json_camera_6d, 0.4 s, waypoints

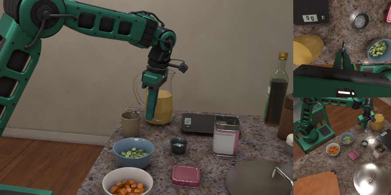R 11 64 1014, -14 91 38, -35 32 -88, 7. Camera 491, 1 -94 -34
{"arm": {"position": [0.011, 0.064, 1.014], "rotation": [0.927, 0.255, -0.274, -0.349, 0.319, -0.881], "gripper": 0.007}}

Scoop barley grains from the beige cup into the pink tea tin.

{"arm": {"position": [0.044, 0.056, 0.988], "rotation": [0.871, 0.289, -0.398, -0.476, 0.293, -0.829], "gripper": 0.000}}
